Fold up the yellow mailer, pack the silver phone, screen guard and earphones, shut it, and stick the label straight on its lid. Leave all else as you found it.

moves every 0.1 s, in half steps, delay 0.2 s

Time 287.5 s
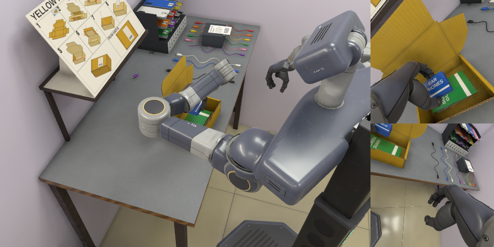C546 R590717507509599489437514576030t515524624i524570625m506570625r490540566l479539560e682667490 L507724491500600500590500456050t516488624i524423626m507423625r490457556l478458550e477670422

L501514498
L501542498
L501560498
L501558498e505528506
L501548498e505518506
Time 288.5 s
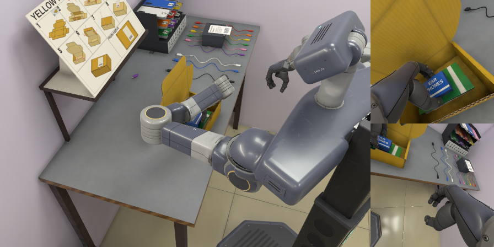C546 R590717507509599489437514576030t515524624i524570625m506570625r490540566l479539560e682667490 L507741491500600500590500456050t516488624i524423626m507423625r490457556l478458550e477679423

hold
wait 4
L499496496
hold
L499498498
hold
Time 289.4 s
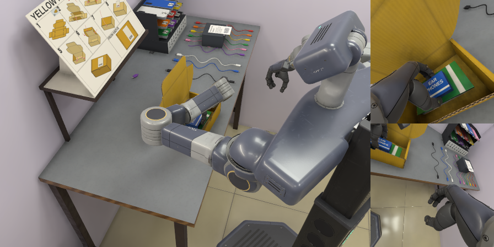C546 R590717507509599489437514576030t515524624i524570625m506570625r490540566l479539560e681667490 L507743491500600500590500456050t516488624i524423626m507423625r490457556l478458550e477680423

hold
R487490502499500504500 Lt500493500i500503500m500504499
R475480507497500510500 L499496496t500498500i500501500m500501500
R469478508497500512500 L499488498t500501500i500499500m500499500
R469478508497502510500 L501474498t500502500i500498500m500498500
R471478508497502510500 L501462496t500503500i500496500m500497500
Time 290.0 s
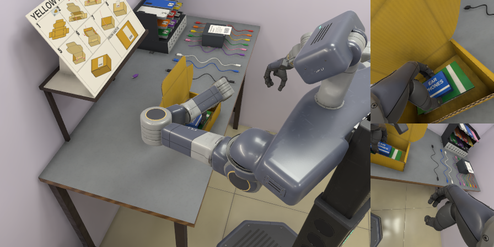C546 R587715509505599488436513576030t515524624i524570625m506570625r490540566l479539560e680667492 L507743491500600500590500456051t516489624i524422626m507423625r490457556l478458550e477680423

R471478508499500512500 L501454496t500504500i500495500m500496500e498474499
R471478508499500512500 L499442498t500505500i500492500m500492500r500502504l500501503e499464498
R471478508497500510500 L498436491500502500500t500502500r500501504e496468493
R471480508497500510500 L492436464503512497500r500502507l501502506e474474455
R469480508497502512500 L482440434509522492500i500499500l500501503e453478409
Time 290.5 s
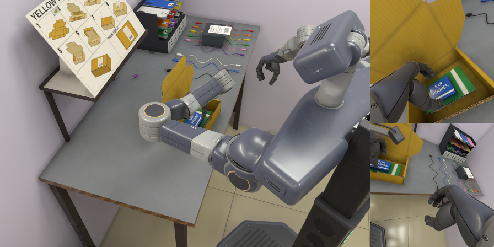C546 R578709512495599485436508576030t515524624i524570625m506570625r490540566l479539560e676668497 L507732491500600500590500456062t515493624i524416626m507417626r490458556l478459551e477674422

R469478508497502512500 L476442418511526491500r500500504e449482381
R469476506499500510500 L476442416511528491500r500500502l500500502e460488372
R471478508499500510500 L480440419511528491500r500500502
R472478511497500512500 L479442421511526491500
R472478511497500512500 L479442421510526493500r500500502l500500502
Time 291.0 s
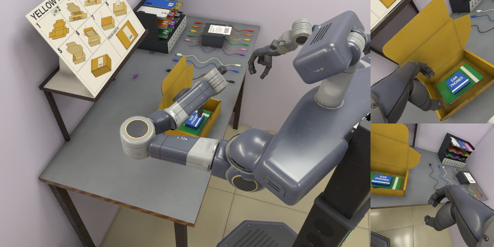C546 R569704514485597482435504576030t515524624i524570625m506570625r490540566l479539560e672669502 L502715475507600507580499440066t515494624i524413626m507413626r490459564l478460556e466668398

R473482507497502510500e483496514 L480446425510526493500
R484488504 L486468454506516495500l501500501
R496496501501500502500 L494490484l501501501
hold
hold
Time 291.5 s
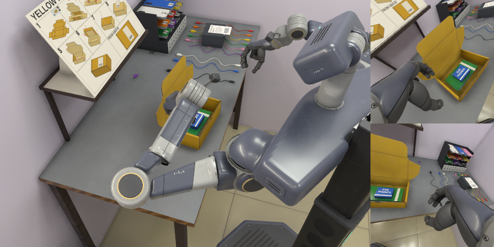C546 R562699517477595480436501577030t515524624i524570625m506570625r490540566l479539560e668669505 L497701456515598514565501424066t515494624i524413626m507413626r490459566l478460559e466674365

hold
hold
L501500496
L503500497
L502500499
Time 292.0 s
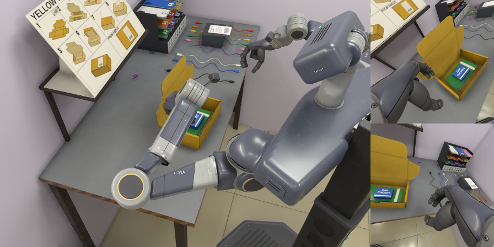C546 R562699517476595481436500576030t515524624i524570625m506570625r490540566l479539560e668669505 L497701456516598513564500424066t515494624i524413626m507413626r490460566l479461560e466674365

hold
hold
hold
B500496504
B499488515
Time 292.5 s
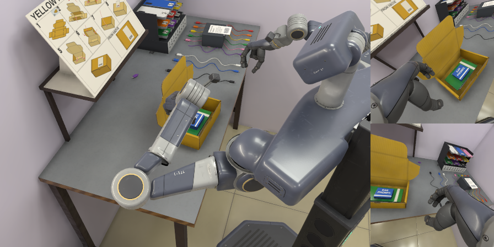C546 R562699517477595481436500576030t515524624i524570625m506570625r490540566l479539560e668669505 L498701456516598513564500424066t515494624i524413626m507413626r490460566l479461560e466674365

B498476531
L508498502500500500500 B497464546
B497454557
B498448564
B498446568
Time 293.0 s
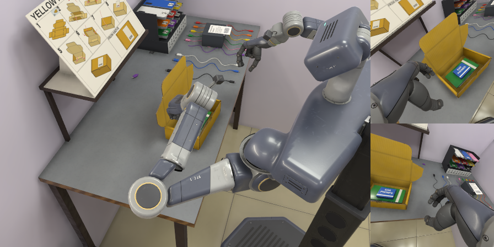C546 R558699520479595478428500569030t515524624i524570625m506570625r490540566l479539560e667669517 L501702452515598515573500431066t515494624i524413626m507413626r490460566l479461560e477674360

B498447567
B498452562
B498460552
B498470540
B498481525
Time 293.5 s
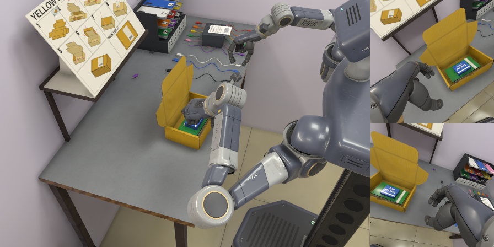C546 R552699528485595473413500549030t515524624i524570625m506570625r490540566l479539560e656669551 L513701448510598518587500451066t515494624i524413626m507413626r490460566l479461560e512674351

hold
hold
hold
hold
hold
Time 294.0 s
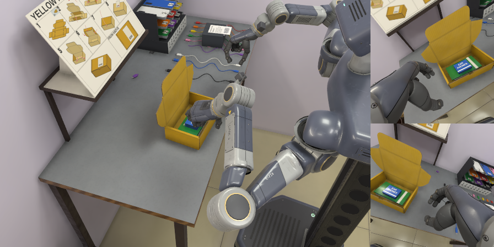C546 R549699528487595473410500543030t515524624i524570625m506570625r490540566l479539560e651669561 L515701446509598519590500457066t515494624i524413626m507413626r490460566l479461560e524674350

hold
Li500499500
Lt500505500i499494500m499496500r499500503l500500501
Lt500511500i498487500m499490500r499497529l502504514
Lt500516499i497487499m498484500r497471551l498488540
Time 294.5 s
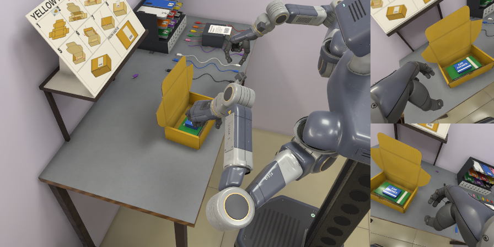C546 R549699528486595473410500544030t515524624i524570625m506570625r490540566l479539560e651669561 L516701447509598519590500457067t515494624i524412626m507413626r490460567l479461560e524674350

Lt500514498i498489498m498485499r497442549l493456546
Lr498443527l491434527
Li500496499r501461505l495449505
Lt500501500m500499500r501483498l499475494
Lr500492498l500491495
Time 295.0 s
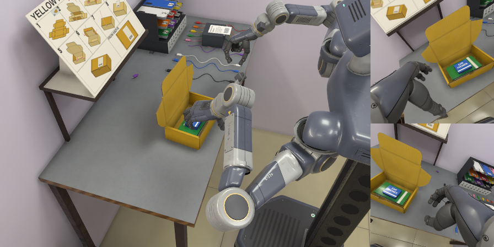C546 R549699528486595473410500544030t515524624i524570625m506570625r490540566l479539560e651669561 L515701447509598519590500457096t515512623i521395624m504394625r487405624l472412609e524674350

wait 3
Rt500499501i500501501m500500501
Rt500493501i500508502m500504501r500500503
Rt500481502i499521502m500515502r500499520l502497509
Rt500472500i498527500m499523502r498521547l500506533
Rt500471498i497524498m498526501r496554552l496535547
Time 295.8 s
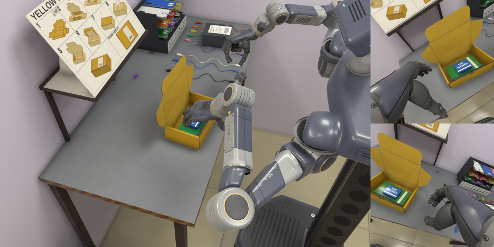C546 R549699528486595473410500544033t515523625i524572626m506570625r490540566l479539560e651669561 L515701446509598519590500457096t515512623i521394624m504394625r487394621l472399604e524674350

Rt500480497m498520499r497559535l490563533
Ri499508498m499515498r500543510l493556511
Rr501517499l497531496
Ri500503499m500504499r501511498l501510496
Rl500506497
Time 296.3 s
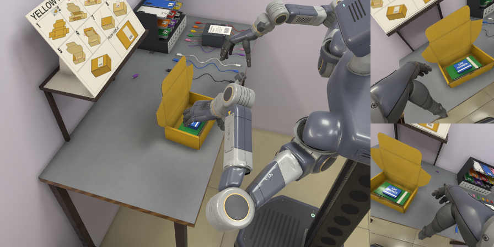C546 R549699528487595473410500544096t515489623i521603625m504603626r487596624l472592608e651669561 L515701446509598519590500457096t515512623i521394624m504394625r487394621l472399604e524674350

Rr500505499l500504498
hold
hold
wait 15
R498498501t500503501i500499500m500499500r500499500 L495498496t500497501i500502501m500502501r500502500l500499500
R473494515t500515502i500491501m500491500r500491500l500494503 L462492489504500499500t500486501i500514501m500510500r500510500l500509504
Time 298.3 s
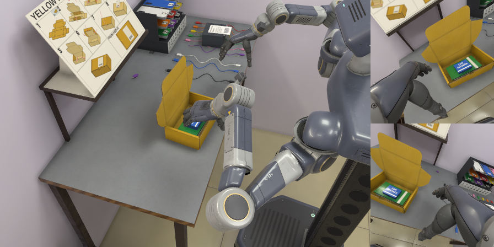C546 R549699528486595473410500544096t515488623i521606624m504606625r488607622l472604602e651669561 L515701446509598519590500457096t515512623i521394624m504394625r487394621l472399604e524674350

R445488530t500517502i500488501m500488500r500488500l500491504 L427484479509500496500t500484501i500516501m500512500r500513500l500510505
R435488531498500499500i500489500m500488500r500489500l500492504e445490511 L412482474510500495500m500511500r500513500l500508503
R438490526496500501500t500509500i500490500m500488500r500489500l500495502 L411482478510500495500t500489500i500511500m500512500r500513500l500509502
R443492517494500500500t500509500i500489500m500488500r500488500l501490503 L421484492510500495500t500487500i500513500m500512500r500513500l500513501e496512507
R447492510492502500500t500510500i500489500m500488500r500489500l501483502 L436486506508500494500t500486500i500512500m500512500r500512500e487502517
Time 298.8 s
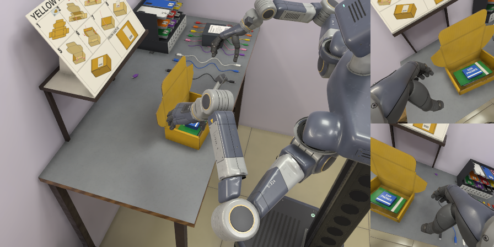C546 R537697534487595471410501543073t515504625i521592626m504594625r488594622l472596606e642668563 L499698443512596524590500456073t515496624i521410625m504407625r487408621l473410609e527679346

R450494506491502502500t500510500i500490500m500488500r500488500l500484502 L447490524506500493500t500489500i500506500m500512500r500511500e477500529
R451496504491500502500t500508500m500490500r500490500l500494500 L455494539507498492500t500498500i500505500m500505500r500505500e469496541
R449498504492500500500t500501500i500495500m500495500r500495500l500496500 L457496546507498492500t500498500m500505500r500504500l500502500e468496547
R449494504490502499500t500502500i500496500m500497500r500497500 L457494546507500492500i500502500m500501500e473498544
R449494504489502501500t500502499 L460494545507500492500t500493499i500503500m500502500l500502500e474494547
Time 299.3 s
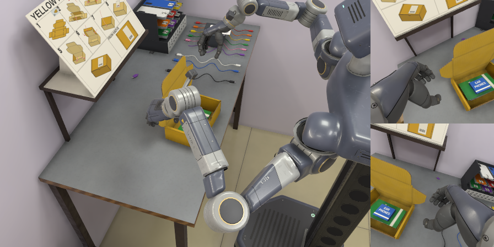C546 R522696537487592464410505543044t515518625i521577626m504576625r488576622l472579609e628669564 L483696449520593531590496457044t515482625i521424625m504423625r487424621l472421609e522681352

R449496504491500502500t501509498i500495499m500497499 L461496543507498492500t500499500i500501500
R451496504492500500500t500502500i500499500m500499500 L460496545509498492500t500495499i500504499m500502499
R453494503492500500500 L461494543508498494500t500502500i500499500m500502500
R473498500 L478496525i500499500
R494498498t500499500
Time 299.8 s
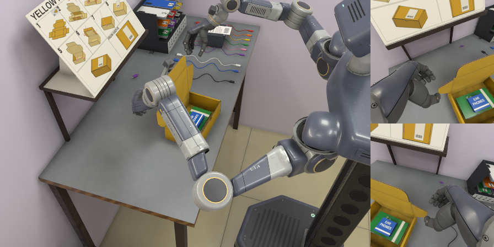C546 R507695538488589455410510543036t515522624i521573625m504573625r488575622l473576609e614670562 L471695462528589537590491456036t515478624i521428625m504425625r487425621l472424609e515680366

R504496499499502502500 L505496497500500500500
R504496499 L505498497
hold
hold
hold
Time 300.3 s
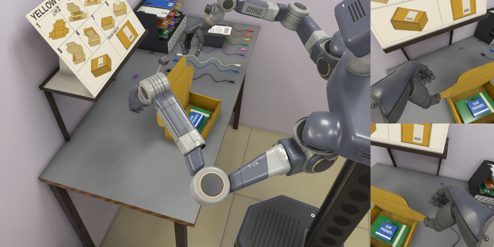C546 R505694538487588454411510544038t515520625i521573626m504573625r488575622l473576609e611670561 L469694464528588538589490457038t515480624i521427625m504426625r487425621l472424609e513679369

R501498498 L501498498
L501498498
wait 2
R501512484503498505500t500505500i500495500m500496500r500495500l500496500 L514512508501498502500t500497500i500504500m500504500r500504500l500504500
R500526471504496509500i500494500m500495500l500495500e510512503 L527524516503496505500t500496500m500505500r500505500
R503532470504496507500t500501500i500498500m500499500r500494500l500495500e508514502 L527530516503496505500i500504500m500505500l500505500e504516493
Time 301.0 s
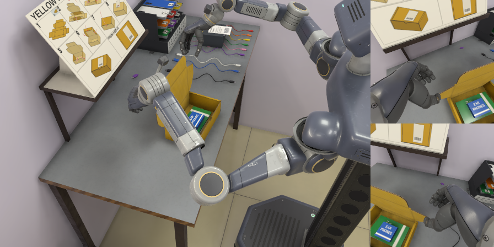C546 R505694538487588454411510544038t515520624i521573626m504573625r488575622l473576609e610670561 L469694464528588538589490457038t515480624i521427625m504426625r487425621l472424609e513680370

R501528475503498505500t500508498i500495499m500498499 L521530512503498505500t500497500i500503500r500503500
R499530481501500504500t500502500i500499500m500498500 L514530510501498502500t500498500m500501500
R500534485t500505499i500496499 L510532509
R500530487t501508498i500495498m500497499 L507530510t500498500i500501500m500501500
R499528489t500498500i500501500m499500500 L508528509t500494499i500503499m500502499
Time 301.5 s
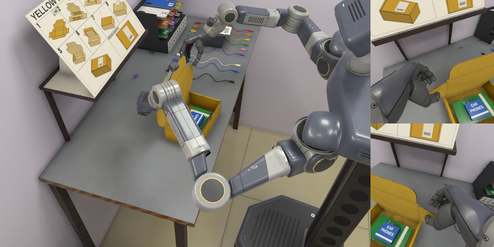C546 R504703531483588456409503542025t515528624i521567625m504569625r488568622l472571609e612675562 L474702468524588540591494459028t515475624i521432625m504432625r487431621l472429609e515684368

R500516494 L507518504t500499500i500501500m500501500
R501504496t499494502m500501501 Li500499500m500499500
hold
hold
L501498498
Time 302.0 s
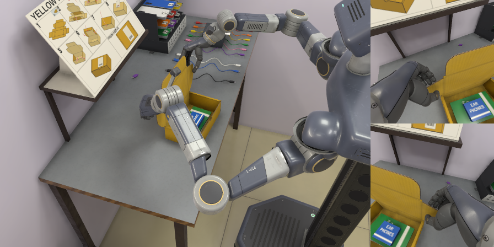C546 R503709529483588456409503542027t515526624i521568625m504568625r488568622l472571609e612678562 L475709470524588540591494459025t515473624i521433625m504433625r487431621l472429609e515688368

hold
L501498498
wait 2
Rt500506500i500496500m500495500r500495500l500496500 L502496499t500497500i500503500m500504500r500504500l500505500
Rt500507500i500495500m500494500l500495500 Li500504500m500505500
Ri500495500m500494500r500494500l500495500 L502498499t500497500r500505500l500505500
Rt500506500i500495500m500494500r500494500l500495500 Lt500497500i500504500m500505500r500505500l500506500
Rt500505500i500495500m500494500r500495500l500495500 Lt500497500i500504500m500505500r500505500l500506500
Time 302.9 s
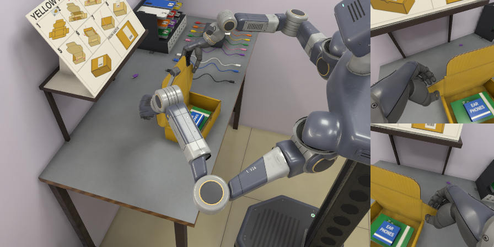C546 R503708529483588456409503542020t515530625i521565625m504564626r488564622l472567609e612678562 L475708470524588540591494459022t515471624i521434625m504435625r487434621l472433609e515688368

Rt500505500i500495500m500494500r500494500l500495500 Li500504500m500505500r500505500l501506500
Rt500506500i500495500m500494500r500494500l500495500 Lt499497500i500504500m500505500r500505500l501506500
Rt500505500i500495500m500494500r500494500l500495500 Lt499497500i500504500m500505500r500505500l500506500
Rt500506500i500495500r500495500l500495500 Lt500497500i500504500m500505500r500505500l500506500
Rt500502499i500494500m500499499l501495500 Lt500496500i500504500m500505500r500505500
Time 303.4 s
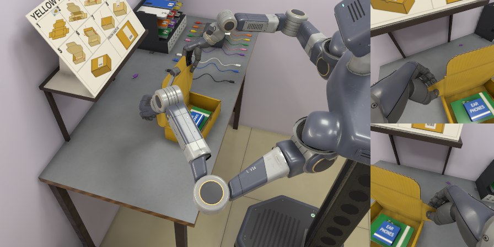C546 R503708529483588456409503542004t515538625i521557626m504555626r488556622l472560609e612678562 L475708470524588540591494459011t515468624i521440625m504442625r487442621l473441609e515688368

Rt501509497i500498499m500498498r500497499l501493500 Lt500496500i500504500m500504500r500504500
Rt501514495i500496498m500496498 Lt500496500i500505500r500503500
Rt502518493i500494496m500495498l500497500 Lt500500501i500505500m500500499
Lt500496499i500501499m500502499r500504500l500503500
Lt501490496i499503498m500503498
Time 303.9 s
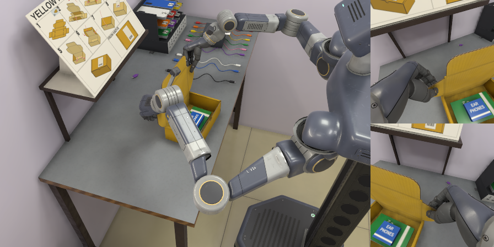C546 R503708529483588456409503542000t515539625i521553626m504553625r488552622l473551609e612678562 L475708470524588540591494459001t515463624i521446625m504448626r487448622l472447609e515688368

Rt501516494r500497499 Lt502485494i499505497m500504498
Ri499492497 Lt501487495r501503499
Li500507497m500504498l500501500
hold
Lm500504499
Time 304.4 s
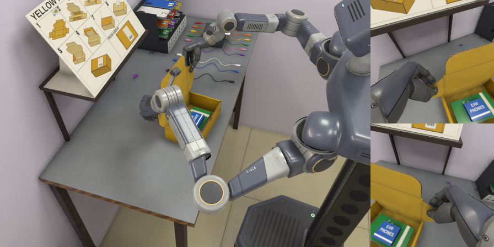C546 R503709529483588456409503542000t515541624i522555625m504553626r487551622l472550609e612678562 L475708470524588540591494459000t515461624i521447625m504449625r487451622l472450610e515688368

R504496499
hold
hold
hold
R507498496496518493500 L507498496496482493500
R513498491494538484500e489456495 L514500494491464487500e493472508
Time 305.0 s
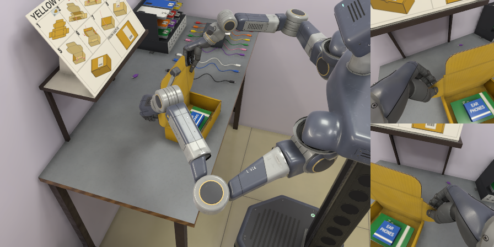C546 R504708529483588456409503542000t515541624i521554625m504553626r487551622l472550609e612678562 L475708470524588540591494459000t516462624i521447625m504449625r488452622l472451610e515688368

R518498489493544481500e485452494 L519498493490458485500e492468514
R518498489491544481500e478456491 L521498494490458483500e488466519
R515498490491544481500t501516494i499494497r501495498 L518500495492458483500
R514498489491544481500 L518500497492458483500t500487495i499505498
R515500486490544483500 L520502495492458483500
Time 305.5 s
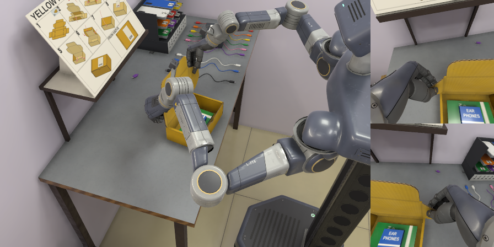C546 R507708527481588457430519569000t515539625i521553625m504553626r487553623l472550609e610668561 L479708469522588542598480492000t516462624i521448625m504449625r488451622l472451610e513681371

R517502484492546483500i500496499 L522502496492458483500
R518502482492546483500e468474482 L524504497492456483500e492480533
R516504482490546485500e468480482 L524504497494456484500i500503499r500504498e494482534
R516506482489546486500e468486482 L525506499496458484500e494490534
R516508480489546486500i499497499r502493497e468490482 L525508499496456486500e494496534
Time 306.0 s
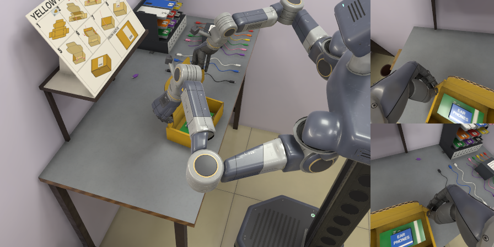C546 R511709523476588459468533589000t514538625i521552625m504554626r487554623l472550609e602661557 L484709468517588544588466533000t515463624i521449624m504449625r488450623l472451610e511676378

R515510477489546486500e468494482 L525508501498456487500e496498536
R513510477487546488500e468500482 L526510503498456485500e497486530
R511512476487546488500e468504482 L524510505499456483500i500501500m501506497r501505498e498478529
R509514476486542490500t506519494i500497498e471508485 L523510507500460485500e502476523
R515518477491526502500e494510498 L525514501507474498500e501480498
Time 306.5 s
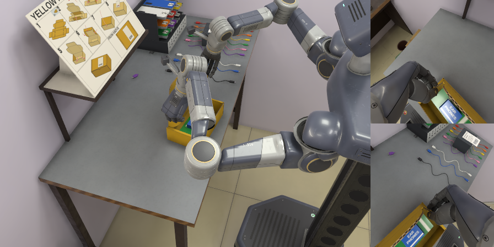C546 R514710519467588464512541590002t511537625i520553625m504555627r488554623l472550609e594657552 L489710468508588547563459566001t514464624i521449624m504448626r487450622l472451610e510672386

R522526481500510515500 L527522493511490512500e503496476
R523530484506502521500t507519494i500495498m501492496r500495497 L528526491513500518500e503508468
R523532486508500523500 L528528491513502520500e503518470
R520534489508498523500 L523530492512504522500e502530471
R517536490510494524500t508519494r501497498 L521532492512504524500e501536473
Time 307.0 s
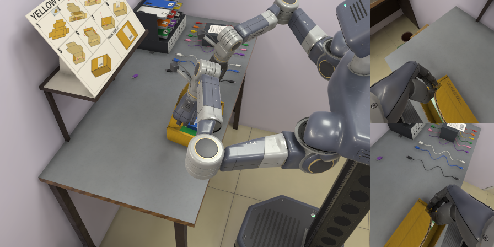C546 R519713514453584473523541588003t512537625i521554625m504555627r488552622l472550609e595657552 L496714467493584554555458572002t514464624i521447625m505448626r487452622l472451610e510668385

R517538490510494524500 L521532492512506524500i499504499e503528476
R519538491510492524500e509540511 L521532494512508524500
R517538490510492522500i499494498r500499499e509586519 L519532493510508524500e503534482
R515534492511492520500e508608517 L516530494510508522500e506546487
R508522494505494512500e508576509 L511520499507506512500t504484495m500507496e505536491
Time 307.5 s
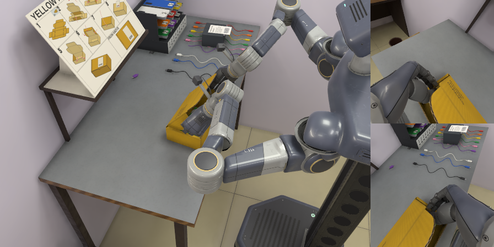C546 R524721512435574481510533594002t516537625i521555625m504555626r488551621l472550609e598661555 L501721464476574563567467566002t513464624i521447625m505447626r487452622l472451610e511675378

R501512496499498504500t502518494r500501500
hold
L501502502501502498500
hold
hold
R500500500500500500500
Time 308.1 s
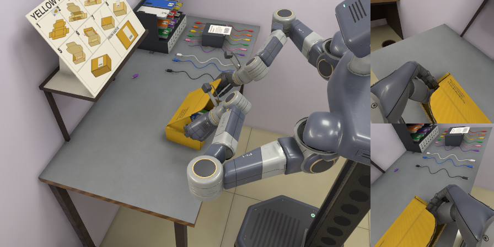C546 R525724511430569483506529595002t517538625i521556625m504555626r488552620l472550609e599675557 L502724464471570565572471563002t514464624i521447626m504447626r487453622l472451610e511681377

hold
hold
Rt501517495m500491496 Li500505498r501501499
R502500501500500500500
hold
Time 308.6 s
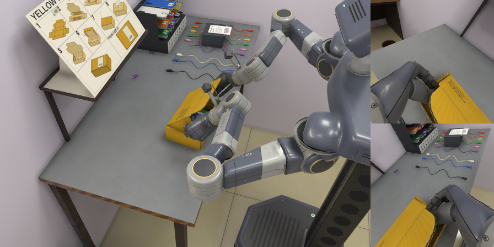C546 R525723511430570485507528596002t517539625i521556625m504556627r488552621l472550609e598675557 L502724464471570565572471563002t515464624i521446626m504447625r487453621l472451610e511681377

hold
hold
Rt501516494i500493498
R501502498496496499500t500508498i500497499m501496498
R499506498494494500500t500499500i499500500m500501500e515518506 Lm500508496r500501500
R497506497492494500500t500498500i500501500m500502500r500502500l500502500
